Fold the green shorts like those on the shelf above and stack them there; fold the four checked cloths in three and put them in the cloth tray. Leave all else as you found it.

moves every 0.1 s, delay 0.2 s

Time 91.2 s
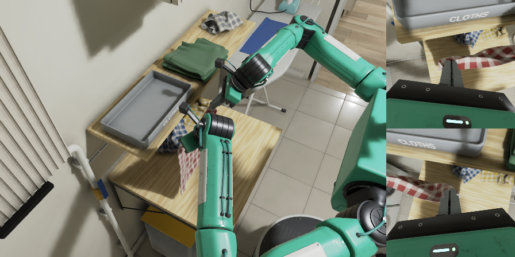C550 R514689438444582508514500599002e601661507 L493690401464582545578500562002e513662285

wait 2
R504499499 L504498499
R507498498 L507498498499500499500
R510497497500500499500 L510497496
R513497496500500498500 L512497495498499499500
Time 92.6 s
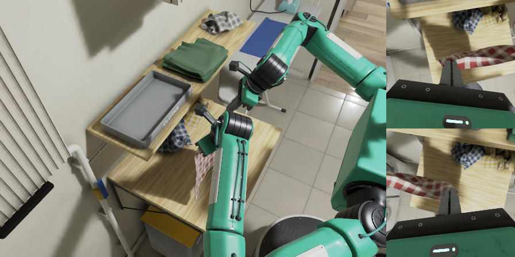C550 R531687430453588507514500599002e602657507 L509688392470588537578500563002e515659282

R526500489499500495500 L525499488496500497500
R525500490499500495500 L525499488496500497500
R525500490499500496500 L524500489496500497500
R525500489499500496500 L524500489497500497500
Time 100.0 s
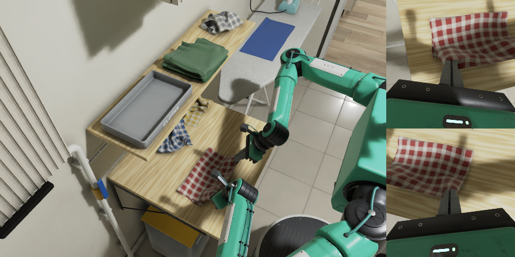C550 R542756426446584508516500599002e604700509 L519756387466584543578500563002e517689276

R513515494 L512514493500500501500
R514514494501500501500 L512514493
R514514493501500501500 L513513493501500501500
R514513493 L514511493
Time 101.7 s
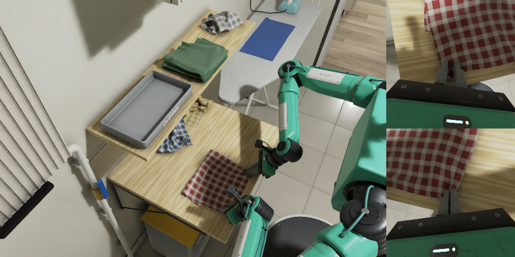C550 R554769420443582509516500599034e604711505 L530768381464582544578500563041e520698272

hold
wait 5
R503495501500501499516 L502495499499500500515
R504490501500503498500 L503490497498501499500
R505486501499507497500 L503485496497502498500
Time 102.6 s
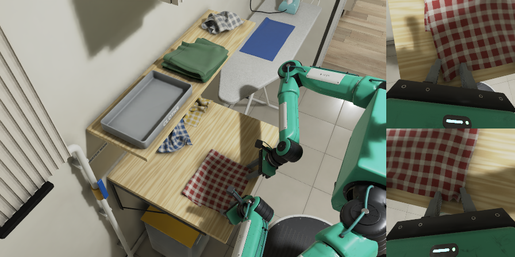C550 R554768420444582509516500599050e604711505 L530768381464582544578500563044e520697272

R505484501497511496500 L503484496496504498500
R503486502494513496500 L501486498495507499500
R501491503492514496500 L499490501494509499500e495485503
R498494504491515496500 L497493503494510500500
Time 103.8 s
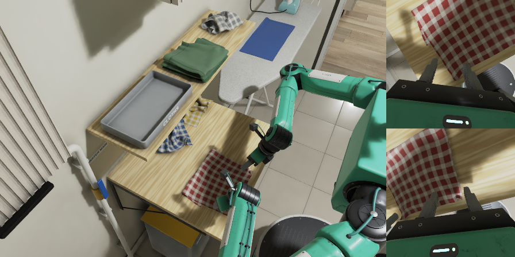C550 R550758424464593507569521569056e607716505 L525758382481592534595509530055e516685276

R493498506490515497500e508511500 L493497505494510500500
R493498506491515497500 L494498505494510500500
R494499505491515497500 L493498504494510500500
R494499505492516497500 L493499504495511500500
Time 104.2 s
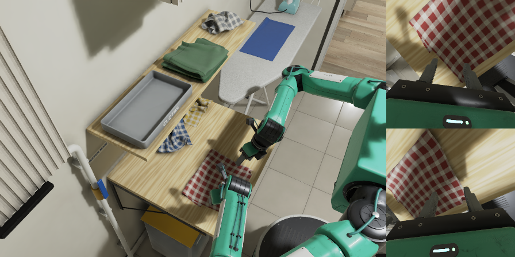C550 R547758427470595501584526548056e610720506 L521758384485595528598511514055e514682280

R494500505494516496500 L494499504496511499500
R494500505495517495500 L494500504497511498500e495493509
R494500505495517495500 L494500504497511498500
R493501506495517495500 L494501504497511499500
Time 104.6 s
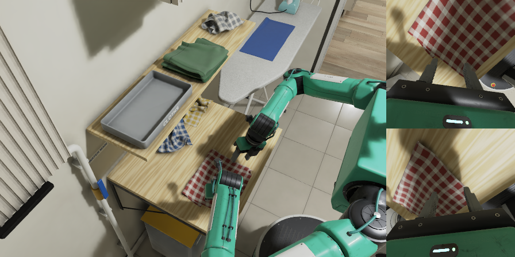C550 R544758429476597498594524524056e610722504 L518758386491597524599510498055e512680284

R493501505495516495500 L493501504497511499500
R494502505495516496500 L493502504497511498500
R494503505495517496500 L494502504497511498500
R494503505496517495500 L494502504497511499500
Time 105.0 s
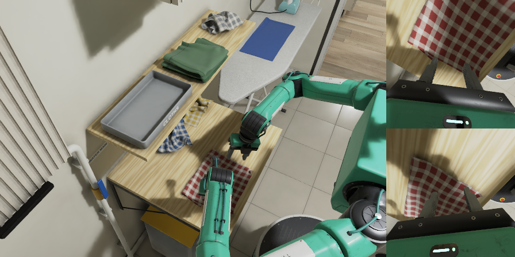C550 R541758430482598496598518502056e610724502 L515758387496598521598508483055e511678287

R495503505496517495500 L494503503497511499500
R496504504495517495500 L495504503497511499500
R496505503495517496500 L497504503497511498500
R498505502495517496500 L498505502497511498500
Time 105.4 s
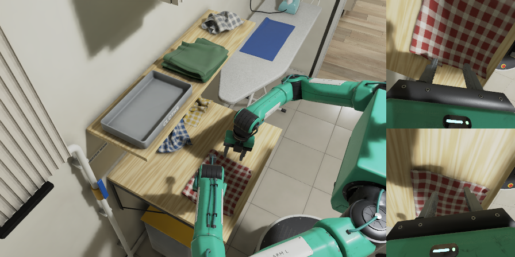C550 R538760433488599493596509473056e609727500 L511760389502599517594504465055e509679291

R499506502495516496500 L499506502497511499500
R500511501496511497500 L500510501498508500500
R500515500498506498500e504510494 L501514501499504500500
R500514500e503509494 L502515501500502500500
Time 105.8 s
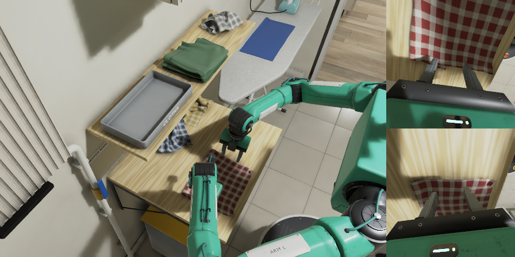C550 R537763433492599489588502453056e610730499 L510763390506599513588501452055e508680295

R501511499500501500500 L502512501500501500500
R501506500 L501506500
L501501500
hold
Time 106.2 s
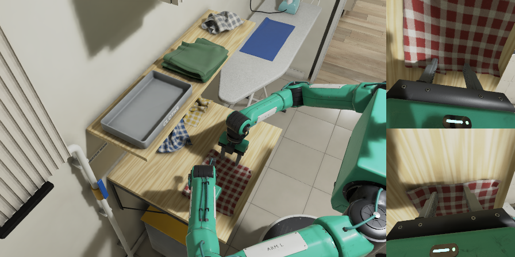C550 R536769433493599488587500450056e612733497 L510769390507599512586500450055e508682296

hold
R501501499500500501500 L502501501501500501500
R501503498501500502500 L502503501
L502502501
R501500500
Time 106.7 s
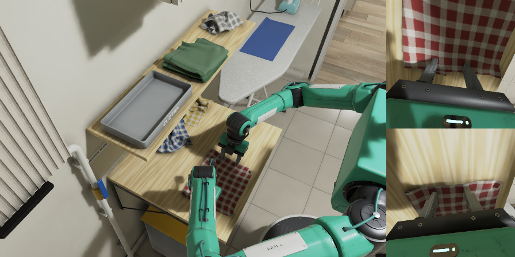C550 R536770433492599489587502450056e612734497 L511770390506599513586501450055e508683296

hold
hold
L501499500
R501501500 L501500500
R501502500 L501501500
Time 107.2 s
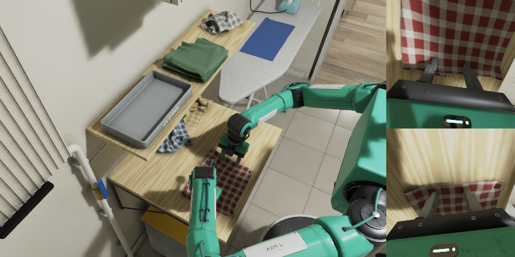C550 R536770433491599489587502450056e612734497 L511770390506599513586501450055e508683296

R501503500 L501502501
R501503500 L501502501
L501503501
hold
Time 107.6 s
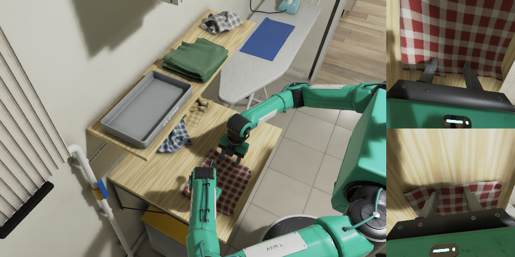C550 R536770432491599489587502450056e612734497 L511771390506599513586501450055e507683296

hold
L501502500
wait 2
R501503499500500500490 L502502500500500501490
R501503500500500500490 L502502500500500501490
R501503500500500501490 L501502500500500500490
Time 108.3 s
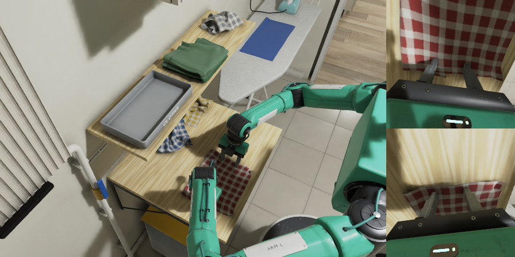C550 R536770432492599489587501450048e612734497 L511771390506599513586502450048e507683297

R501502500500500501490 L501502501500500500490
R501502500500500500490 L501502501500500500490
R501503500500500500490 L501502500500500500490
R501503500500500500490 L501502500500499500490
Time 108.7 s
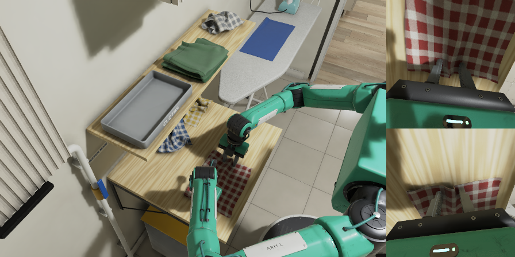C550 R536770432491599489587502450026e612734497 L511771390505599513586502450026e507683297

R502503500500500500490 L502502499500500500490
R502503500500500500491 L502502499500500500491
R502503500500500500492 L501502500500500500492
R502503500500500500494 L501502500500500500494
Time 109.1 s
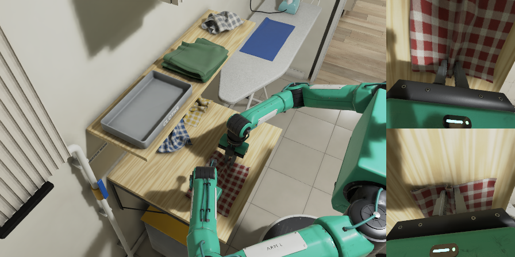C550 R536770432491599489586502450012e612734497 L511771390505599513586502450011e507683296

R501503500500500499494 L501502500500500500495
R501503500500500499495
hold
hold
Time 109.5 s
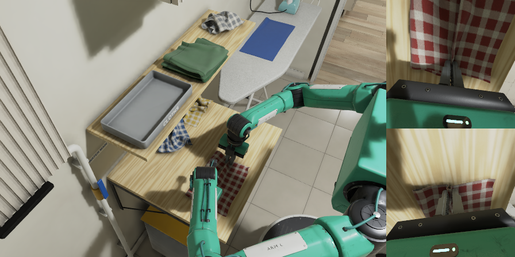C550 R536770432491599489586502450009e612734497 L511771390505599513586502450003e507683296

hold
hold
hold
hold
hold
hold
hold
hold
hold
hold
L501503500
hold
L501502500
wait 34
R502502500499500500510
R502500500499500500509
R501499500500500500500
R501498500
hold
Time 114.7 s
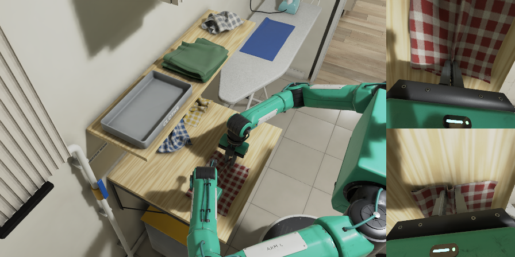C550 R536770432491599489587502450018e612734497 L511771390505599513586502450003e508683296

hold
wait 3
R501499500500500500491
R501499500500500500491
R501500500500500500495
